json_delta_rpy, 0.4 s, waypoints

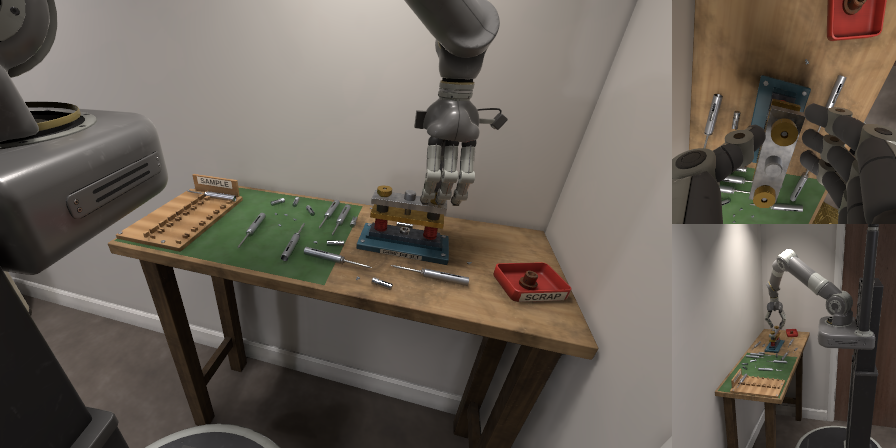R 472 -455 971, -5 -1 -100, -99 -11 5, 41, tips 0 -33 176, 30 31 178, 0 31 178, -30 31 178. Base. Camera -189 -354 1254, 85 14 -51, 18 -98 2

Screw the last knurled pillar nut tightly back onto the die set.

{"arm": {"position": {"x": -6.6, "y": 5.6, "z": 50.3}, "grip": 0.45, "thumb": {"thumb_x": 0.0, "thumb_y": -15.4, "thumb_z": 0.0}, "index": {"index_x": 0.0, "index_y": 14.7, "index_z": 0.0}, "middle": {"middle_x": 0.0, "middle_y": 14.6, "middle_z": 0.0}, "ring": {"ring_x": 0.0, "ring_y": 14.5, "ring_z": 0.0}}, "base": {"forward": -0.1, "left": 0.0, "turn_left": 0.0}}
